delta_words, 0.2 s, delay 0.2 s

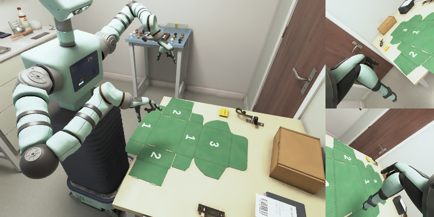R -49 527 603, 38 92 -1, 88 -36 31, 61, tips 13 -11 103, 13 89 104, 5 37 63. L 26 453 966, 0 100 0, -94 0 35, 61, tips 13 10 103, 13 -89 104, 5 -37 63. Base. Camera 677, 1 63 77, 100 -1 0

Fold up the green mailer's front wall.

R left 36 down 33 near 22 tipaway 4 cw 12 tipleft 14 open 1t500500500i500500500m500500500 L right 0 tipaway 0 open 1t500500500i500500500m500500500 B500500500
